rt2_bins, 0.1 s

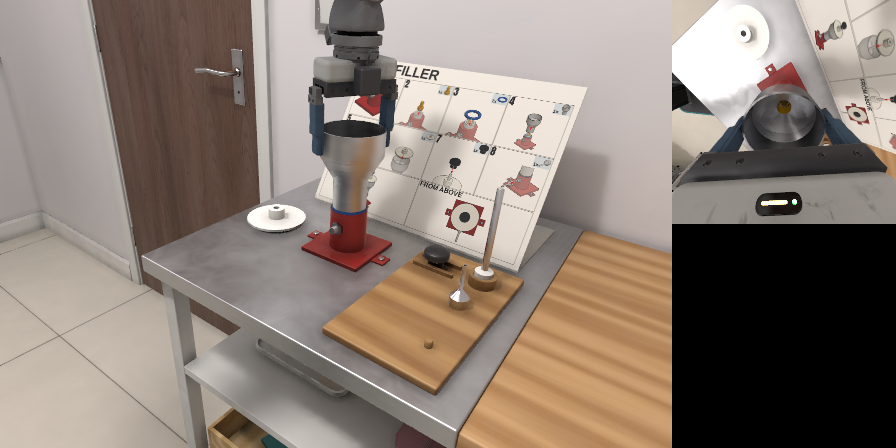R 657 265 1033, 0 0 -100, 98 21 0, 102. Camera 455 -395 1241, 24 86 -45, 97 -25 3

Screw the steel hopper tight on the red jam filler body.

0 128 128 128 128 128 115 42
